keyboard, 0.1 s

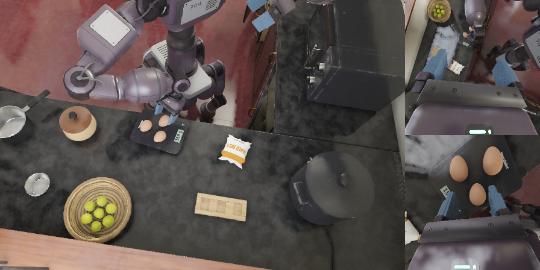R -80 1062 580, -33 86 -40, -77 0 63, 60. L 198 601 673, -73 66 -18, -5 21 98, 94. Camera 1157, 6 90 42, 100 -7 0

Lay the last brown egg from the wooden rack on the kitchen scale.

R> d5 r14 s5
